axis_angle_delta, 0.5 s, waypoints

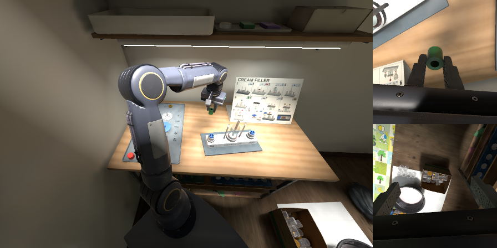R 326 -344 242, 0 0 -100, 47 88 0, 110. L 507 310 202, 19 6 -98, -26 97 0, 25. Base. Head 43 47. Camera 30 54 647, 50 46 -73, 68 -73 0

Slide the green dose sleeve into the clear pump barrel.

right position: 0.0 0.0 0.0
left position: 2.5 -15.4 4.5; rotation: -0.01 0.00 -1.00 11.2; gripper: 2.1
